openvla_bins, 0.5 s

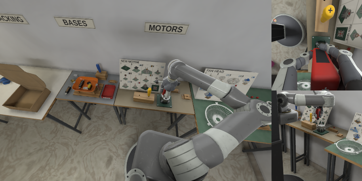R 236 18 845, 0 53 85, 14 -84 52, 35, tips 0 -22 174, 30 15 175, 0 36 179, -30 18 176. Base. Camera 912, 0 -56 -83

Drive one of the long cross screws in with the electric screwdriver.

128 128 129 128 128 128 34 128 128 128 128 128 128 128 128 128 128 128 128 128 128 128
